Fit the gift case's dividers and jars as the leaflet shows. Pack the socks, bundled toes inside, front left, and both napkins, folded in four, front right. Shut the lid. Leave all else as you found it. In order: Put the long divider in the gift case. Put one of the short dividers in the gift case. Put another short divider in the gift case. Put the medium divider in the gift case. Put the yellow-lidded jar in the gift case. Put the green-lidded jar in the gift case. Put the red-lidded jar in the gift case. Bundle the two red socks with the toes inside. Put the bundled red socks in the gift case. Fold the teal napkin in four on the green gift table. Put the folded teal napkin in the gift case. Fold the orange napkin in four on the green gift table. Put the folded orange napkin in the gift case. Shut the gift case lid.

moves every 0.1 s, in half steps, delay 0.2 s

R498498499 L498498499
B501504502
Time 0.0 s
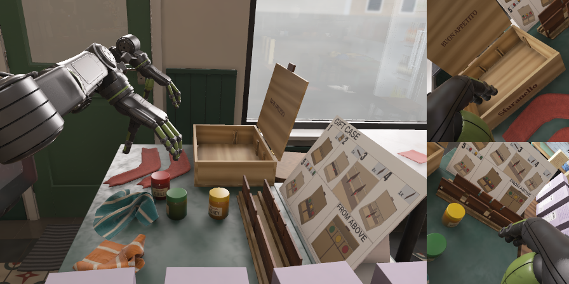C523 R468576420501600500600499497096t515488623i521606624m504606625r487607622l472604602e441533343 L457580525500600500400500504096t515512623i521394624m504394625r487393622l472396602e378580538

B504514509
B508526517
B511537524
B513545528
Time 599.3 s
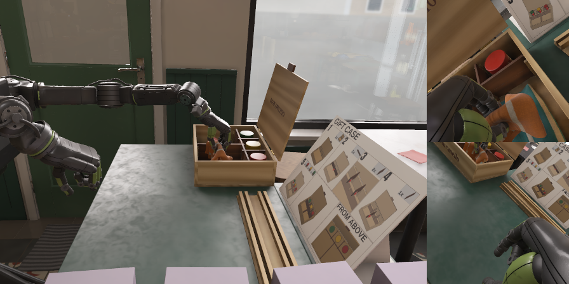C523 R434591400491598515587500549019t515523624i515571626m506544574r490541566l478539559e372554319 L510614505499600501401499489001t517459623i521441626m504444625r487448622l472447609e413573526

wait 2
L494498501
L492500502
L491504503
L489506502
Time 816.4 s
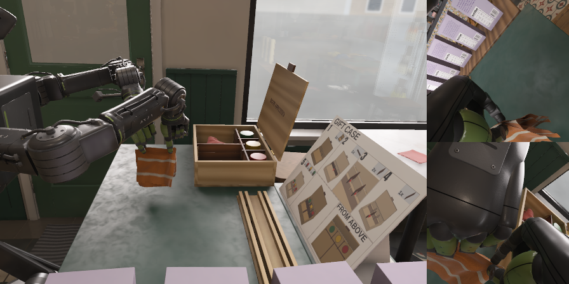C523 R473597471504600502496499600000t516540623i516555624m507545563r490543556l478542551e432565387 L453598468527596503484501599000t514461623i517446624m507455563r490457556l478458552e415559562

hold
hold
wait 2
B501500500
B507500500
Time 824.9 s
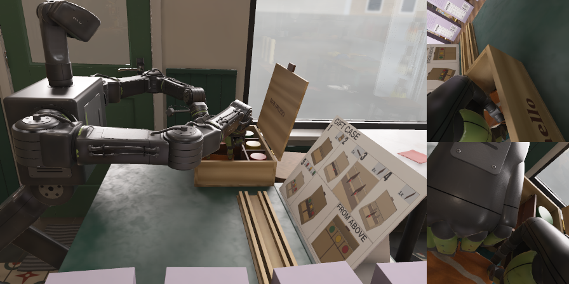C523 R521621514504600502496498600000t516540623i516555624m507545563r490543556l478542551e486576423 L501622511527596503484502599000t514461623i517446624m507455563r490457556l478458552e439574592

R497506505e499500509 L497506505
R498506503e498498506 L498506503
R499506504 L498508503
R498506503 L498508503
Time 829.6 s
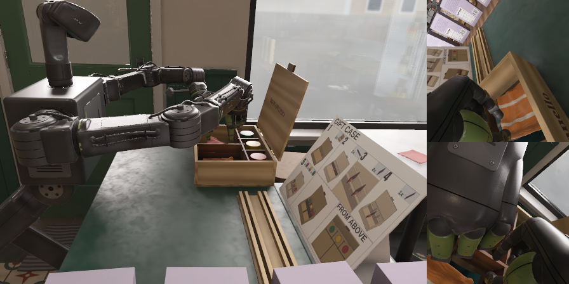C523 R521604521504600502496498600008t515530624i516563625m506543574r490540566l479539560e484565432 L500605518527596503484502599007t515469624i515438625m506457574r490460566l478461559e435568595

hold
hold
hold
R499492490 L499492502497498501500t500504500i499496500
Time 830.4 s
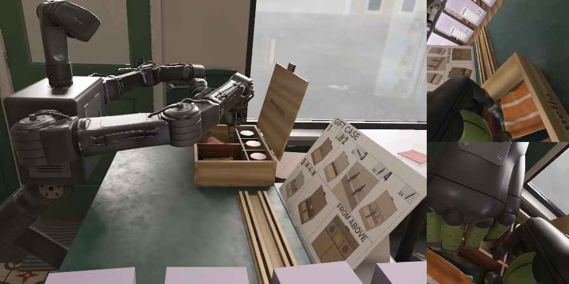C523 R520601519503600501497499600008t515530624i516563625m506543574r490540566l479539560e485564430 L500602519526597502480503598012t515472624i515435625m506456574r490460566l478461559e434568595

R493464445498508503500 L504458527490476508500
R493468445498508503500 L504462527490476505500
R491474441499510502500e498482444 L504466527490476505500
R489480440499510502500e496486440 L507472526491476503500
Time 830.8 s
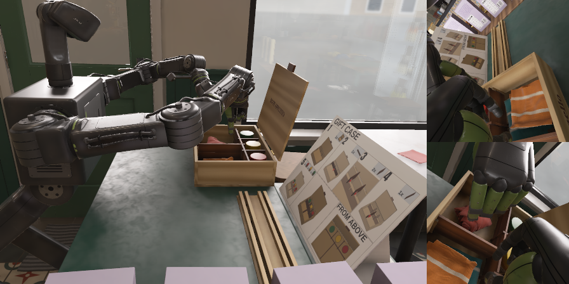C523 R519593508501600501503499600008t515530624i516563625m506543574r490540566l479539560e486561420 L501593525519598499464508593012t515473624i515434625m506456574r490460566l478461559e431566596

R489484440499510502500e493488441 L508474524490474501500
R488488442500512500500 L508476524491474499500
R486488441500512500500 L509478523491474499500
R484488440500512500500 L512478522491474499500
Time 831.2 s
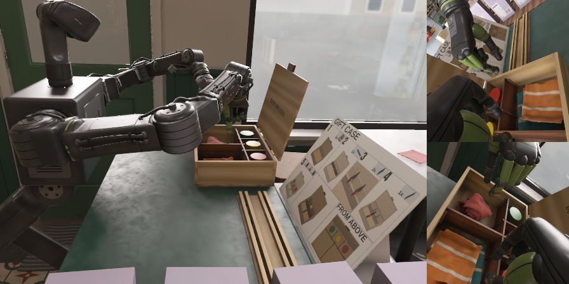C523 R517589495500600500511500599008t515530624i516563625m506543574r490540566l479539560e485557406 L503587531518598494446514583012t515473624i515434625m506456574r490460566l478461559e427565598

R482490440499512502500 L512480522489472498500
R482490440499514502500 L515480521491472496500
R480490439500514500500e475490439 L516480520491472496500
R478490438500514500500 L519482519491472496500
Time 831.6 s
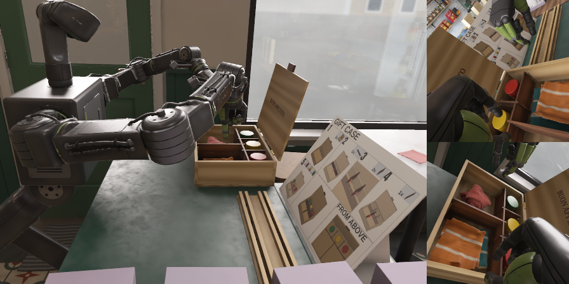C523 R514587482500600500521500598008t515530624i516563625m506543574r490540566l479539560e482556392 L506583537520597490431521569012t515473624i515434625m506456574r490460566l478461559e423565599

R475490439500516500500 L519484519492472495500
R475494439500516500500 L519486519493472493500
R474494438500516500500 L521488519493470493500e492492502
R474494438499516502500 L523490515493470493500
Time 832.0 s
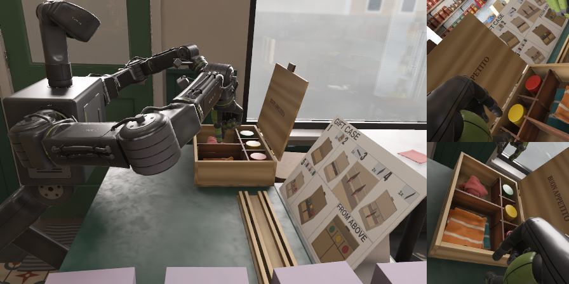C523 R510586470500600500531500595008t515530624i516563625m506543574r490540566l479539560e476555379 L510580541525596489420527553012t515473624i515434625m506456574r490460566l478461559e421565600

R474494438499516502500 L525490514493470488500
R473496442500516500500 L523494513493472488500
R474498448500516500500 L521494511495474490500
R479498463500512500500 L514496507497482493500
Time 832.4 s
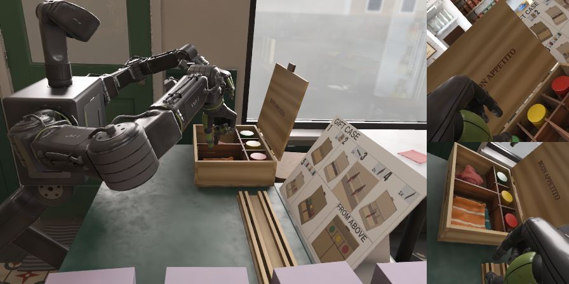C523 R504585455500600500544500590008t515530624i516563625m506543574r490540566l479539560e468555366 L517578545535593490411536529012t515473624i515434625m506456574r490460566l478461559e420564600

R488498475500506500500e479494481 L508498503498488496500
R493498488e489496491 L503498502
Re498498499 L499498502501498498500
R498498499
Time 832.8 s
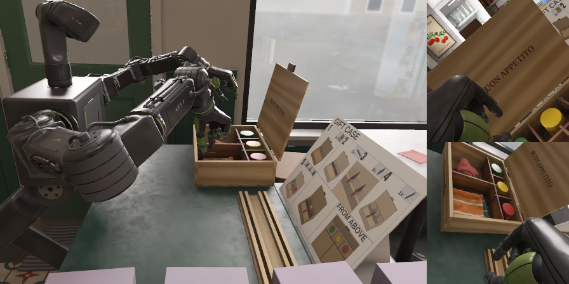C523 R501585448501600500551500586008t515530624i516563625m506543574r490540566l479539560e461555359 L520578547540591492410540517012t515473624i515434625m506456574r490460566l478461559e421565600

hold
R497498501500502500500t500504500i500496500
R499498509
R499498521503502499500i500495500
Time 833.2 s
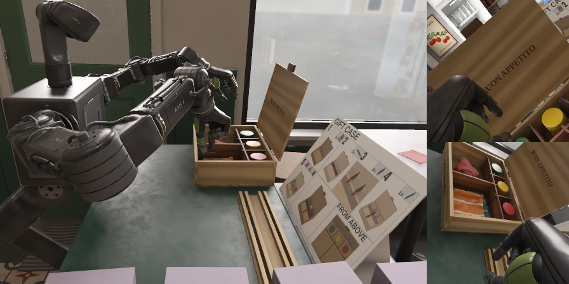C523 R501585448500600500551500586008t515530624i516563625m506543574r490540566l479539560e461555358 L520578547540591493410541517012t515473624i515434625m506456574r490460566l478461559e421565600

R502498537504506498500t500503500i500495500
R504500553504510498500i500495500
R505502563505512496500t500503500i501495500
R507504566506512494500t500503501i501495500
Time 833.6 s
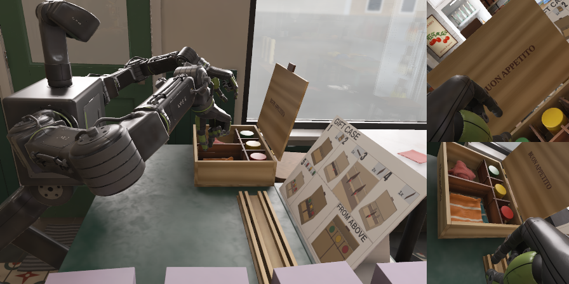C523 R501585454501600502554498584000t515535624i516557626m506543574r490540566l479539560e463554361 L520578547540591493410541517012t515473624i515434625m506456574r490460566l478461559e421565600

R507506566506512494500t500503501i501496500
R506506564508514495500t500504500e528484549
R508508560506516494500i500498499
R509510559506516494500t501506498i501493498m500500499r500500499l500500499
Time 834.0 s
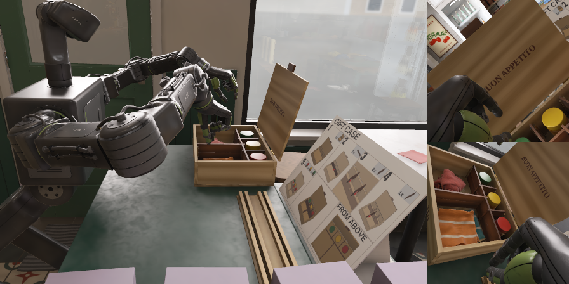C523 R503587469504600506561493579000t515538625i517552626m506543574r490540566l479539560e470552371 L520578547540591493410541517012t515473624i515434625m506456574r490460566l478461559e421565600

R509512556506516494500t501509497i501490497m500500497r500500497l501500497
R510514554506516494500t500505498i500495498
R511514553506516494500m500500497r500500497l501500497
R512516551504516493500t500504499i501500500r500501498l500501499
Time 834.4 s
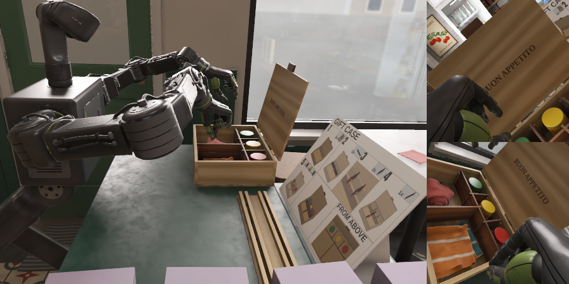C523 R506589483509599509570487570000t515539624i517550625m506544572r490540564l479539558e476550383 L520578547540591493410541517012t515473624i515434625m506456574r490460566l478461559e421565600

R512516548504518493500m500500499r500501500l500501500e517498554
R511516545504518493500m500500501r500500501l500500501e514498555
R512518544504518493500t500504499m500500502l500500501e513504556
R515524543505520492500i499501500r500500501l500500501e513510561
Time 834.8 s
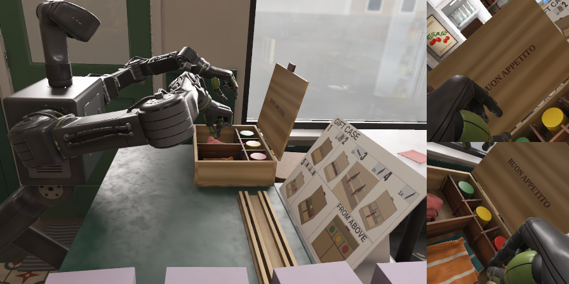C523 R509593495515598511578482560000t515538625i518549625m506544570r490541563l479540556e481550395 L520578547540591493410541517012t515473624i515434625m506456574r490460566l478461559e421565600

R516532541505524492500m500500502r500500501l500500501
R517538540504526491500r500500501l500500501
R521544537504526491500r500500501
R520550535504524491500t500503499i500501500l500500501
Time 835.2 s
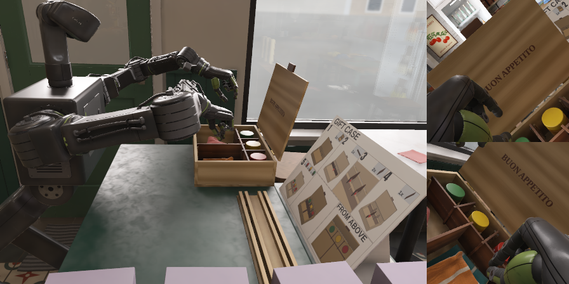C523 R513600505522597511586475545000t515538625i517550625m506543572r490541564l479539558e484552408 L520578547540591493410541517012t515473624i515434625m506456574r490460566l478461559e421565600

R517552528504518493500
R515554521502510497500e502532542
R512552515
R507544512
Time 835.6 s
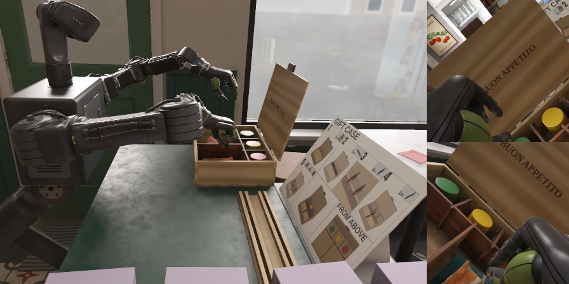C523 R518611512529595510590470531000t514538625i517549625m506543573r490541565l478539559e485559421 L520578547540591493410541517012t515473624i515434625m506456574r490460566l478461559e421565600

R504532505501500498500
R501522503
R500510500
hold
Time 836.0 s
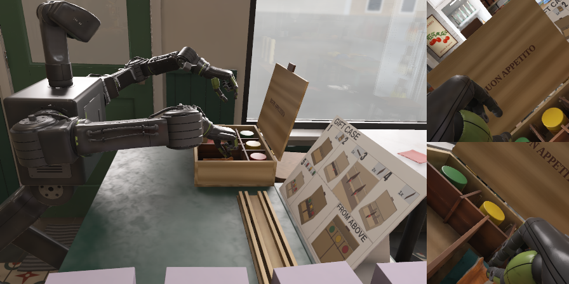C523 R520620515529595510590469530000t514538625i517549625m506543573r490541565l478539559e485565426 L520578547540591493410541517012t515473624i515434625m506456574r490460566l478461559e421565600

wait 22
Ri500502500
hold
hold
hold
Rt500503499i500502500
hold
hold
Ri500501500m500500499l501500499
Rr500500499
hold
hold
hold
hold
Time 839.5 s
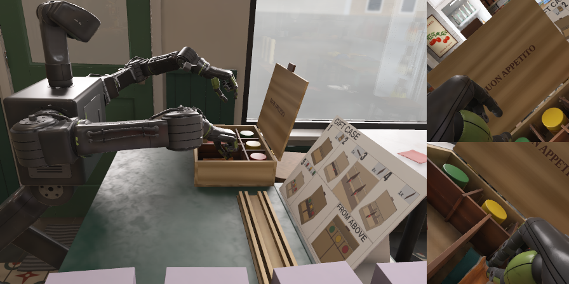C523 R520621515529595510590469530000t514538624i518549625m506543572r490541564l479539558e485566426 L520578547540591493410541517012t515473624i515434625m506456574r490460566l478461559e421565600

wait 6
Rt500503498
hold
Rt500504499
Rt500505499i500500499m500500498r500500499l500500499
R498498499m500500497r500500498l500500498
R500500500i500501500
R500504500
R500504500
R501504503
R502506504t500504498e500516507
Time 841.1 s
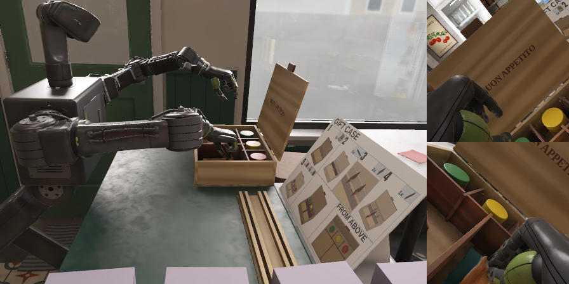C523 R520622515529595510590469530000t514538624i518549625m506543569r491541562l479539556e485567426 L520578547540591493410541517012t515473624i515434625m506456574r490460566l478461559e421565600

R502508504e500524507
R502506504r499501499e499520504
R503506502t501505499i501498499e499522504
R503504502t501509498i501494498m500500499l500501499e499522504 Le500502500
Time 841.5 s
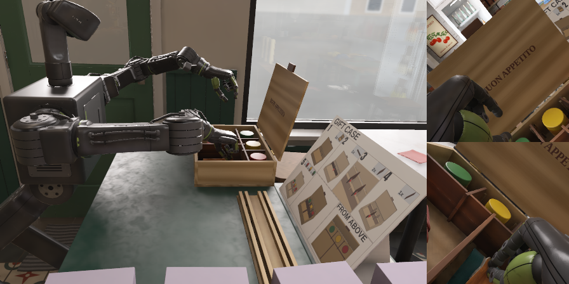C523 R521624516529595510590469530000t514538624i518549625m506543569r490541562l479539556e485570427 L520578547540591493410541517012t515473624i515434625m506456574r490460566l478461559e421564600

R501506503t501511497i501493497m500500497r500501497l500501498e498526506
R502504504500500500500e498522511
R504504505t501511497m500500497r500501497l500501498e497520508
R504506505m500500497r500501497l500501498e497522508
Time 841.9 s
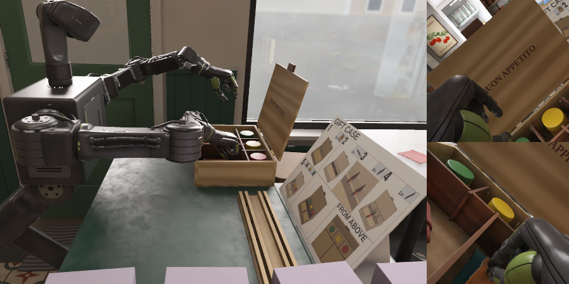C523 R522625517529595510590469530000t514539624i518549625m506544567r490542560l478541554e485575428 L520577547540591493410541517012t515473624i515434625m506456574r490460566l478461559e421565600

R504504505i500491496m500501498l500501498e497520508
R503504502m500501498e497520508
R503506502m500501499l500500499e497522505
R503506502t502510497i502490496m500501499e496522502
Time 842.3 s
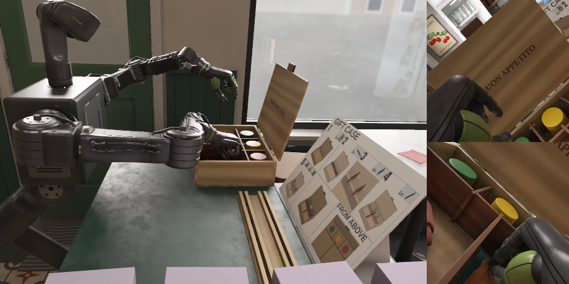C523 R523627519529595510590469530000t514540624i517550625m506544564r490543557l478542552e485579429 L520578547540591493410541517012t515473624i515434625m506456574r490460566l478461559e421565600

R502506501e496520502
R500506500e497516505
R500504500e497514505
R500502500
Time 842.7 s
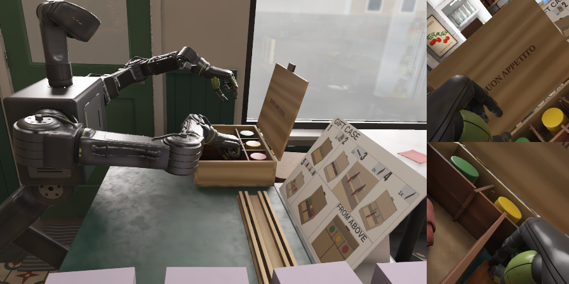C523 R524629520529595510590469530000t514541624i517550625m506545563r490543556l478542551e484583429 L520578547540591493410541517012t515473624i515434625m506456574r490460566l478461559e421565600

hold
R499500497
hold
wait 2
R499492497
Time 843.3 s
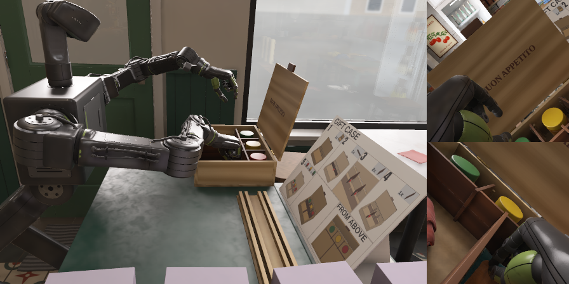C523 R524629520529595510590469530000t514541624i517550625m506545563r490543556l478542551e484585430 L520578547540591493410541517012t515473624i515434625m506456574r490460566l478461559e421565600

R498480496t502504499i500495499m500499502r500500501l501499501
R495464497t502493500i499508500m500499506r500500504l501499504
R493452496t501485500i498517500m500498508r500499506l501498507
R490444489t501485500i498518500m500500506r500499504l500499504
R489438483m500500502r500499502e506466487
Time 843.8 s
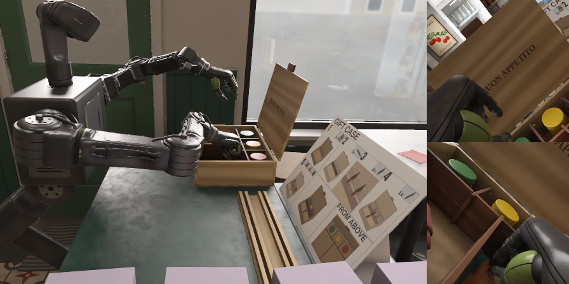C523 R524626520529595510590469530000t514539624i517552625m506544565r490543558l478541553e484583429 L520578547540591493410541517012t515473624i515434625m506456574r490460566l478461559e421565600

R485440479m500500502r500500502l500500502e506464480
R483444475500498500500i500501500m500500502r500500502l501499503
R482448469499494502500m500500502r500500502l501500502
R480450465498490503500m500500502
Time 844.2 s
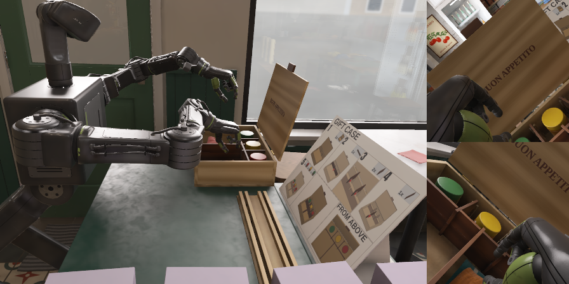C523 R522613517529595510590469530017t515525624i515569625m506544571r490541563l478540557e485577426 L520578547540591493410541517012t515473624i515434625m506456574r490460566l478461559e421565600

R480452458497484505500r500499501
R477454454497480508500r500499501
R477456451497478508500r500499501
R475464450497478508500e495480437
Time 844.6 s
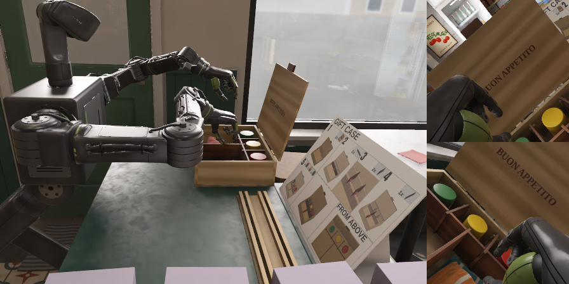C523 R518603509527596510588471538018t515524624i515569625m506543574r490541565l479539559e486572417 L520578547540591493410541517012t515473624i515434625m506456574r490460566l478461559e421565600

R478470450497478508500e492478442
R482472447496480507500e491488441
R482478447496482507500e489494447
R482480447496484507500
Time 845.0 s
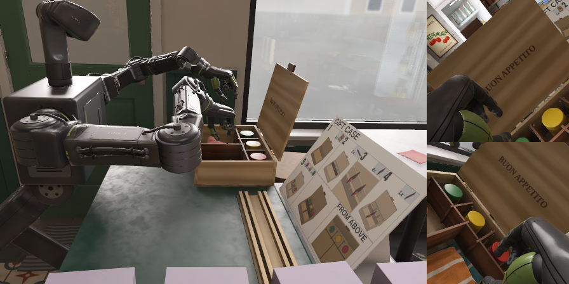C523 R513595499519597512582477552018t515524624i515569625m506543574r490540566l479539559e485567403 L520578547540591493410541517012t515473624i515434625m506456574r490460566l478461559e421565600

R483482446496484507500
R484482444496484507500
R484484444496484507500
R484484444494484506500
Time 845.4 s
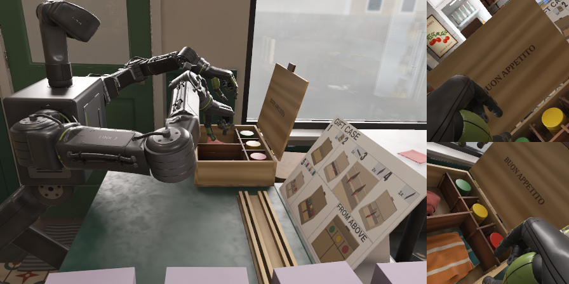C523 R509591487513599511575483564018t515524624i515569625m506543574r490540566l479539559e482566391 L520578547540591493410541517012t515473624i515434625m506456574r490460566l478461559e421565600

R486484441495484504500
R484486440495484504500
R485488438494486506500
R487490436494486506500
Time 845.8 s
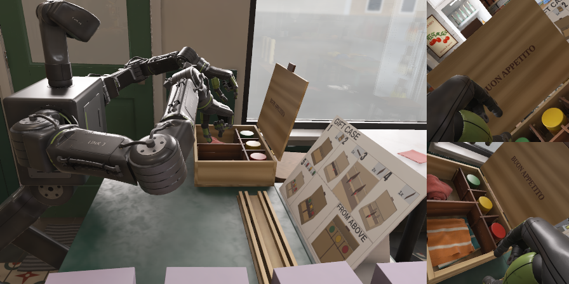C523 R506588475508599508567488573018t515524624i515569625m506543574r490540566l479539559e478566379 L520578547540591493410541517012t515473624i515434625m506456574r490460566l478461559e421565600

R487492436494484506500
R487492436494486506500e470496459
R489494440494488506500
R490494446495488504500
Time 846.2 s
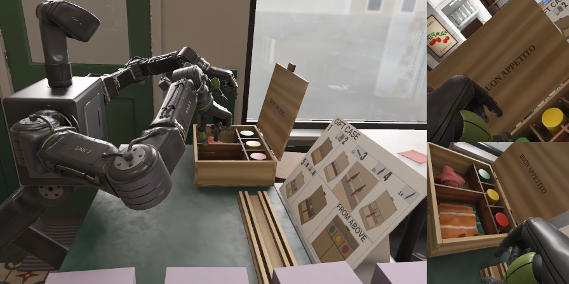C523 R503586461504600505559494581018t515524624i515569625m506543574r490540566l479539559e472567369 L520578547540591493410541517012t515473624i515434625m506456574r490460566l478461559e421565600

R494498458496490502500
R496498473496494502500
R497498486
hold
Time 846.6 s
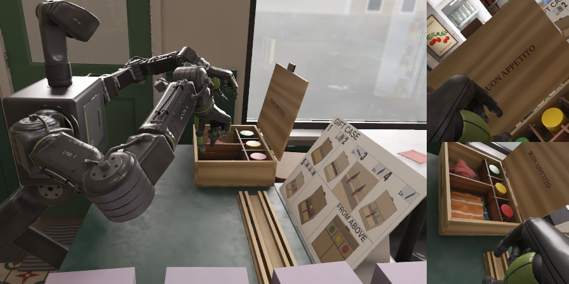C523 R501585449501600501551499586018t515524624i515569625m506543574r490540566l479539559e466567362 L520578547540591493410541517012t515473624i515434625m506456574r490460566l478461559e421565600

hold
hold
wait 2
R498492499 L498490499
R498480499e498482499 L498480499e500482500
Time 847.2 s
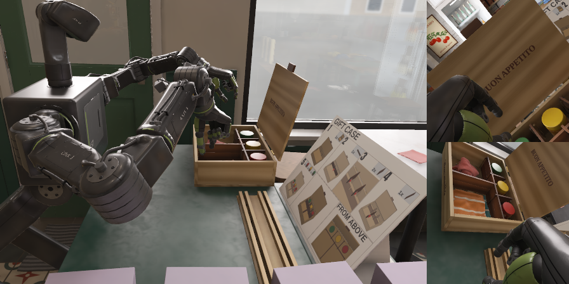C523 R501585448500600500551500586018t515524624i515569625m506543574r490540566l479539559e465567361 L520578547540591493410541517012t515473624i515434625m506456574r490460566l478461559e421565600

R498468499e498468499 L499468497e500468500
R498458499e500462500 L498456496e503464499
R497456498e502462501 L497454498e503464499
R497454498e500460500 L498454499e503458499
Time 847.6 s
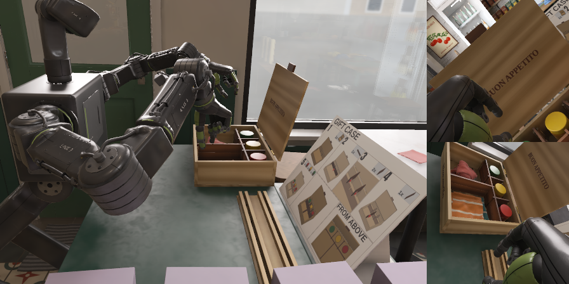C523 R501580448500600500551500586018t515524624i515569625m506543574r490540566l479539559e465563361 L520572547540591493410541517012t515473624i515434625m506456574r490460566l478461559e421561600

R498456499e500458500 L498454499e500456500
R498458499e500458500 L497456498e500460500
R498462499e500462500 L497460498e500462500
R497460498e500462500 L498460499e500462500
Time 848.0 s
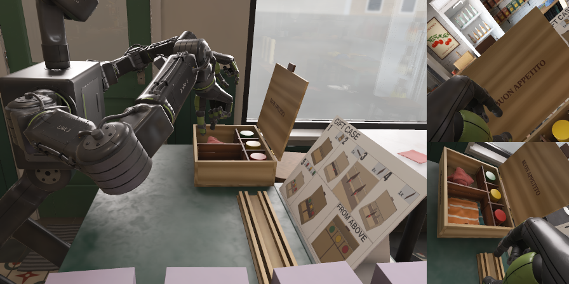C523 R501570448500600500551500586018t515524624i515569625m506543574r490540566l479539559e466554361 L520563547540591493410541517012t515473624i515434625m506456574r490460566l478461559e421552600

R497460498e500464500 L498460499e500462500
R498462499e500464500 L498462499e500464500
R498464499e500466500 L497464498e500466500
R498466499e500468500 L497466498e500468500
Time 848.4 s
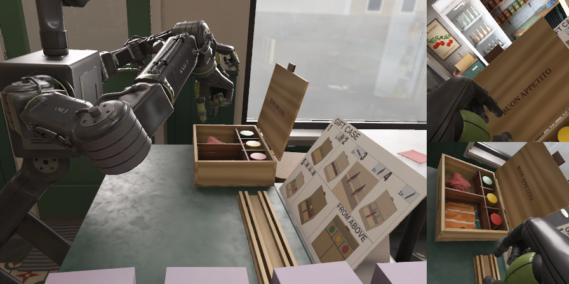C523 R501562448500600500551500586018t515524624i515569625m506543574r490540566l479539559e465545361 L520554547540591493410541517012t515473624i515434625m506456574r490460566l478461559e421544600

R497468498e500472500 L498468499e502470501
R497462498e500464500 L498462499e503464499
R498458499e500460500 L498458499e500460500
R498464499e500464500 L497462498e500462500
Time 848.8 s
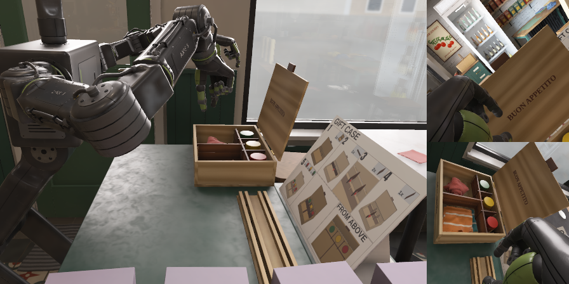C523 R501554448500600500551500586018t515524624i515569625m506543574r490540566l479539559e466538361 L520547547540591493410541517012t515473624i515434625m506456574r490460566l478461559e421536600

R497464498e500466500 L497462498e500464500
R497466498e500468500 L497464498e503466499
R498474499e499468497 L498472499e500466500
R498486499 L498486499e500478500
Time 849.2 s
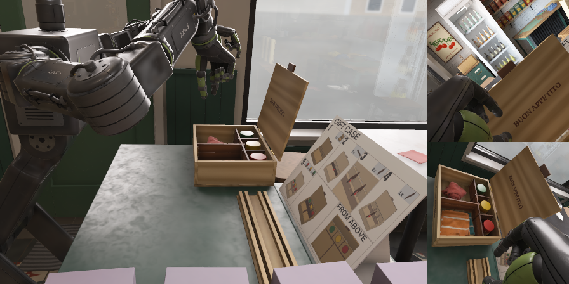C523 R501546448500600500551500586018t515524624i515569625m506543574r490540566l479539559e465530361 L520539547540591493410541517012t515473624i515434625m506456574r490460566l478461559e421528600

hold
hold
L497494498
hold
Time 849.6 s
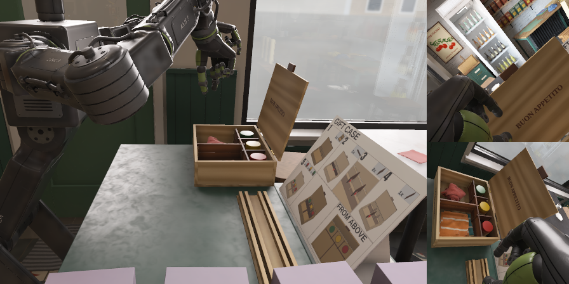C523 R501544448500600500551500586018t515524624i515569625m506543574r490540566l479539559e465525361 L520537547540591493410541517012t515473624i515434625m506456574r490460566l478461559e420523600

hold
B494500500
B480500501
B467500502
